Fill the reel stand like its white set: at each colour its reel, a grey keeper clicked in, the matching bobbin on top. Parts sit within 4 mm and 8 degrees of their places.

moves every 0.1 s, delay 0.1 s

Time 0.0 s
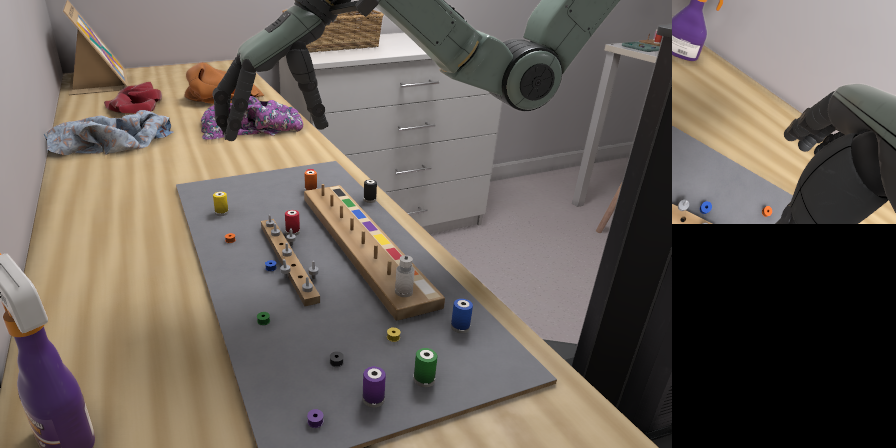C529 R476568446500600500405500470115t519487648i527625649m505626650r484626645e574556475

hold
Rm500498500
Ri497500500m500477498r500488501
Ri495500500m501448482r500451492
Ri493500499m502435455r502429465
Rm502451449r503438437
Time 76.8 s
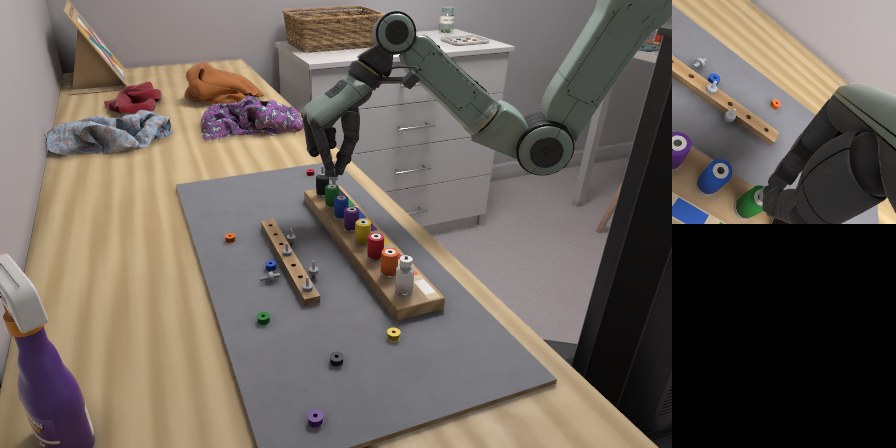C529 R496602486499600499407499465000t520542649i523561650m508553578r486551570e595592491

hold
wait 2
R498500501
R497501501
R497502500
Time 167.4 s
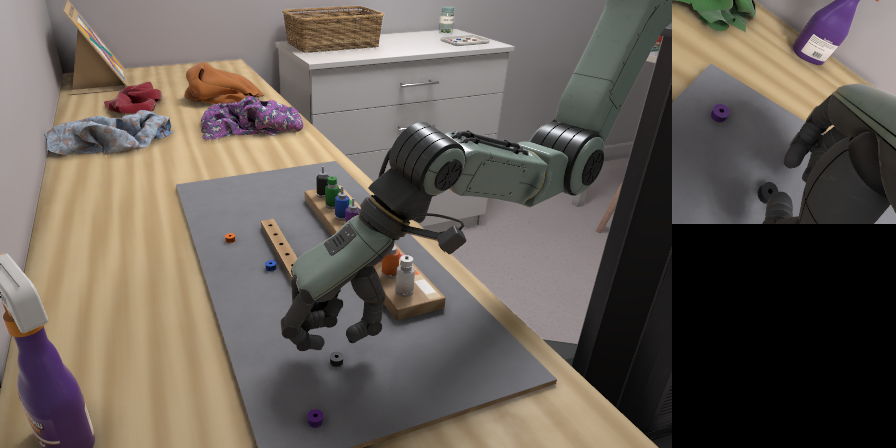C529 R498622385501600496404500473015t522532629i523580630m508552589r487548580e590585453

hold
hold
R499504501
R499508501
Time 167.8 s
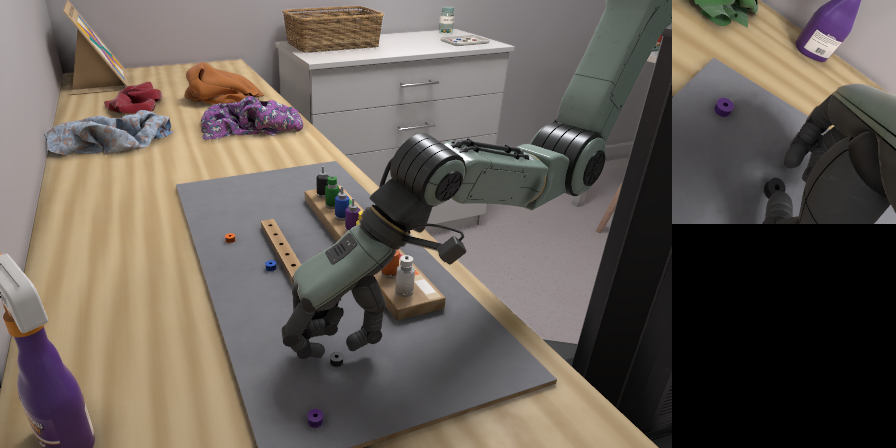C529 R498624385501600495404499473015t522532629i523580630m508552589r487548580e590585454

R500509500
R500508500t500502500i500498500
R500505500t500505500i500495500
R500503500t500508500i501492500
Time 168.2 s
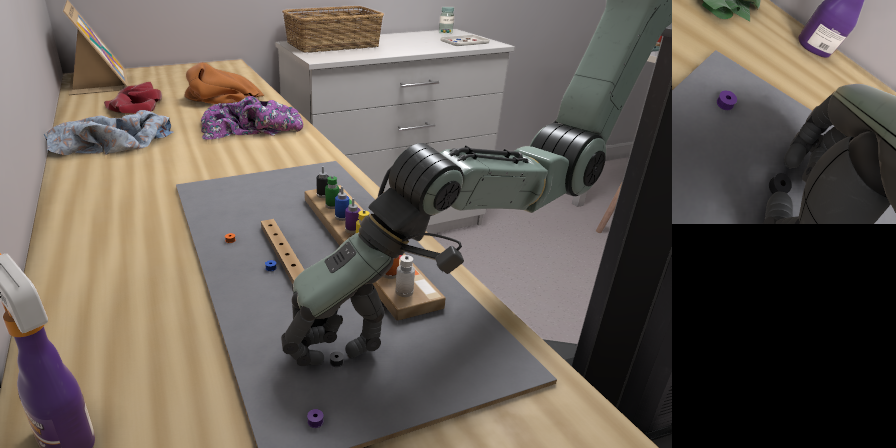C529 R498627385501600495404499473015t522532629i523580630m508552589r487548580e591585454

Rt500510500
R500501500t500500499i500499499r500500499
Rt500500498i500498498m500500497r500500497
Rt501501497i501496497m500500496r500500496
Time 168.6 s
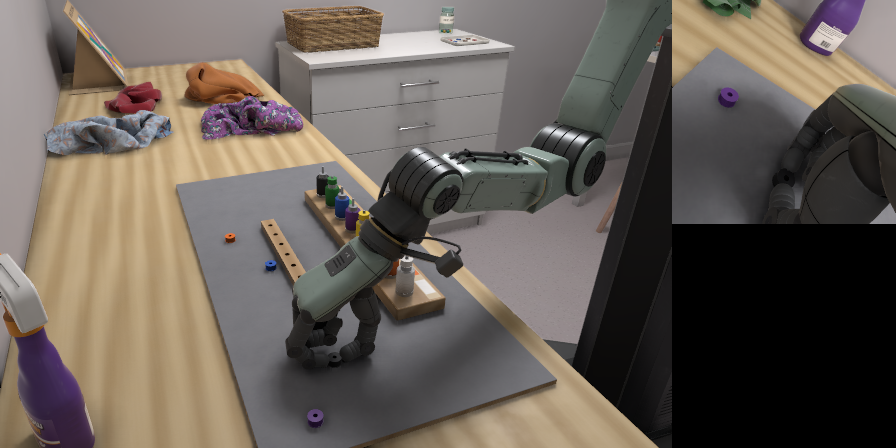C529 R498628385501600495404499473004t522540629i524574631m508552589r487548580e591585454

Rt501504498
Ri501496499m500500496r500500496
R500499501t500504500m500500496
R499493503m500500496r500500497
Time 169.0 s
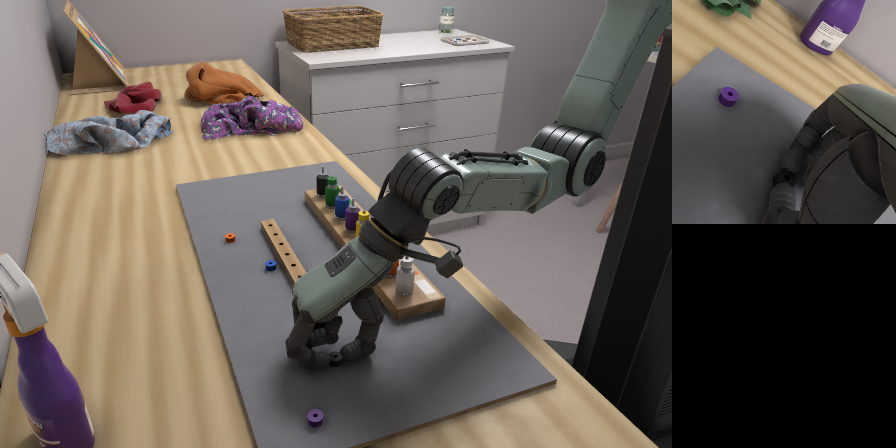C529 R498628385501600495404499473004t523540627i525572629m508553584r487548575e591585454

R497487508t500504499i500496499m500500496r500501497
R493485522t500505499i500495499m500500496r500501497
R488485537r500501497
R485486546i501494498m500500497r500501497
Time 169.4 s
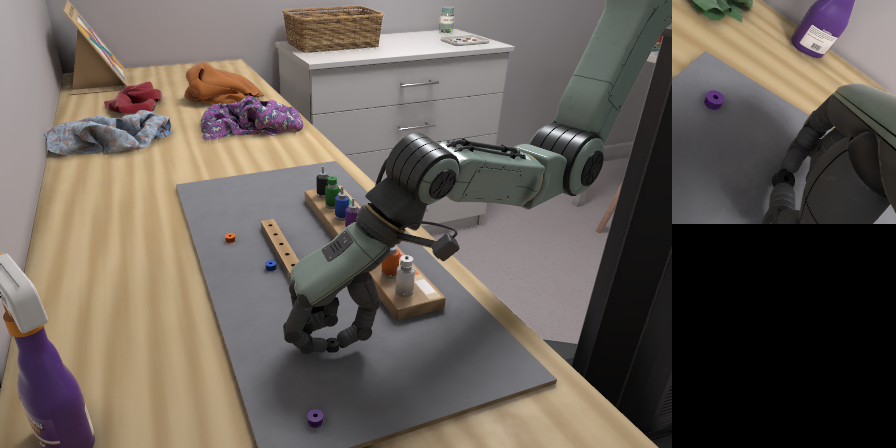C529 R496624390500600495404499473003t523540628i524572630m508553580r487549571e590586456

R484488549
R485489550t500506498m500501498r500501498
R487490550
R489490550
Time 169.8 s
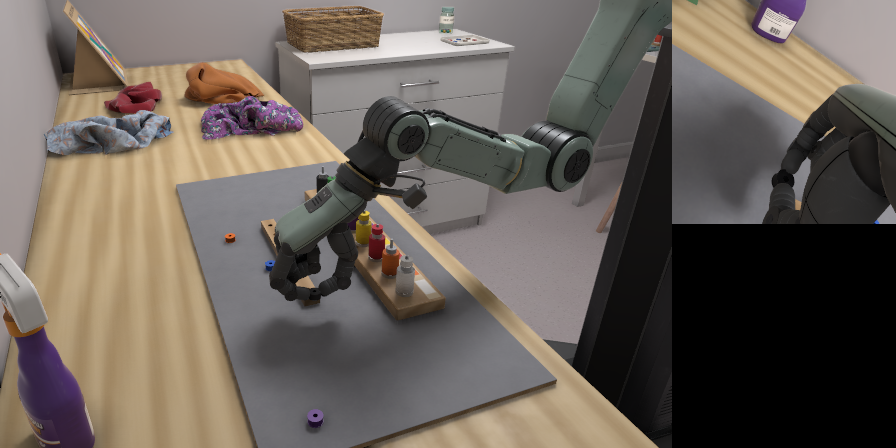C529 R490618411500600495404499473003t522540628i524571630m508553577r487550568e589588465

R490489550
R492489551
R494489551
R496490551
